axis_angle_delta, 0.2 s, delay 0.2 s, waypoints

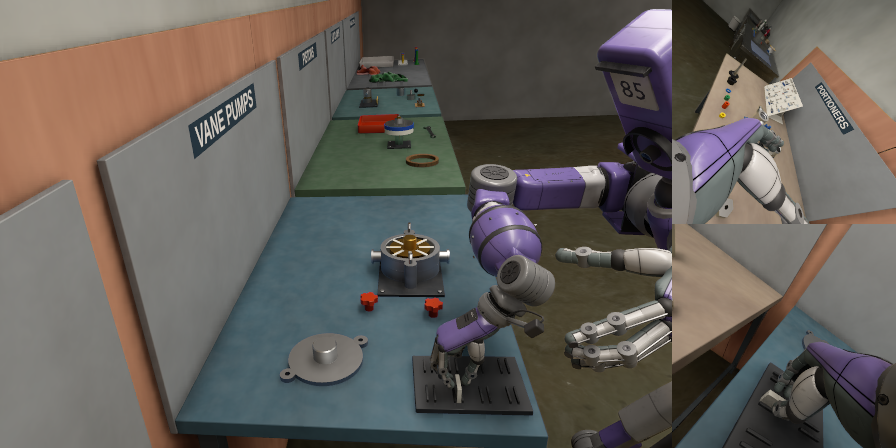R 478 144 51, 0 0 -100, 100 2 0, 12, tips 15 33 125, 24 60 126, 6 61 126, -10 40 66. L 400 406 397, 95 -20 -22, -13 -95 29, 96, tips 15 12 123, 21 -106 124, 4 -106 125, -13 -107 122. Base. Camera 572 873 698, 13 -90 -42, -99 -12 -6

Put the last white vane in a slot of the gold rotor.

right position: 0.0 0.0 -0.5; rotation: 0.44 -0.85 0.28 0.1; gripper: 0.0; thumb: 0.0 0.4 -0.1; index: 0.0 -0.6 0.0; middle: 0.0 -0.6 0.0; ring: 0.0 0.0 0.0
base: 0.0 0.0 0.0
